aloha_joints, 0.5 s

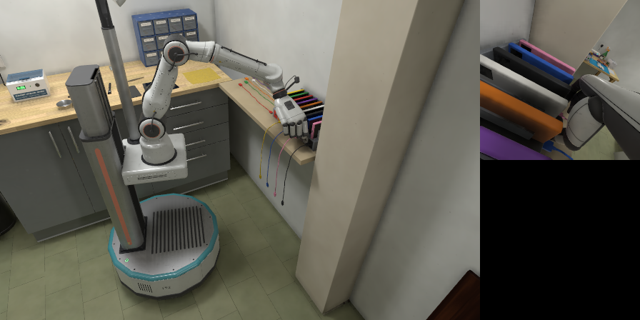R joints 3 18 96 -60 62 81, 694 -148 926, 16 2 -99, 26 -97 3, 9, tips 25 45 154, 25 89 157, 8 61 105, -14 57 92, -30 56 82. Torso joints 394. Base. Camera 232 -1282 1728, 14 78 -61, 98 -18 -1
[0.054, 0.317, 1.673, -1.055, 1.083, 1.419, 0.07, 0.025, 0.045, 0.154, 0.025, 0.089, 0.157, 0.008, 0.061, 0.105, -0.014, 0.057, 0.092, -0.030, 0.056, 0.082, 0.394, 0.000, 0.000, 0.000]

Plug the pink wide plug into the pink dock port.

[0.058, 0.300, 1.687, -1.056, 1.090, 1.418, 0.07, 0.025, 0.045, 0.155, 0.024, 0.088, 0.157, 0.008, 0.061, 0.105, -0.014, 0.057, 0.094, -0.029, 0.055, 0.085, 0.394, 0.000, 0.000, 0.000]
